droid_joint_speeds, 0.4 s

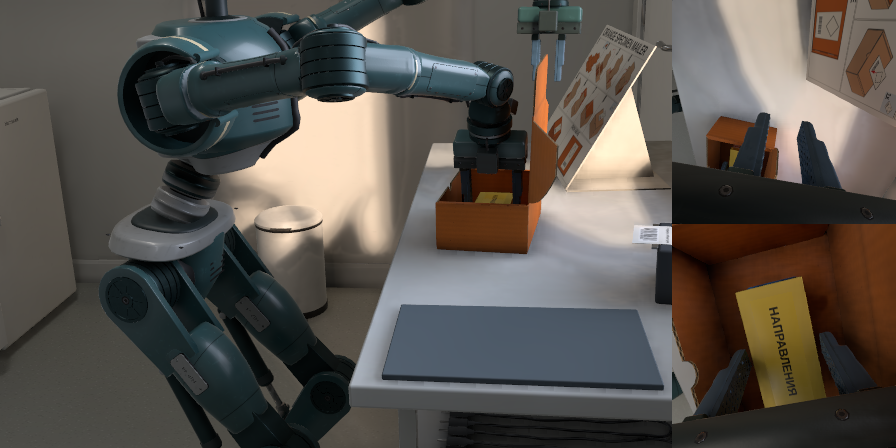R joints 103 21 -110 85 -67 63 -33, 502 -21 883, 0 27 -96, 100 0 0, 67. L joints 121 32 -118 61 -56 93 -66, 563 249 1048, -2 -11 -99, 100 -1 -2, 28. Torso joints 312. Base. Camera 693 -1413 1296, -30 90 -30, 95 30 -5

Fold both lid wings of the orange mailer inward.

[0.13, 0.01, 0.06, -0.02, 0.08, 0.19, 0.00, 0.34, 0.00, 0.00, 0.00, 0.01, 0.00, 0.00, 0.00, 0.75, 0.000, 0.000, 0.000, 0.000]
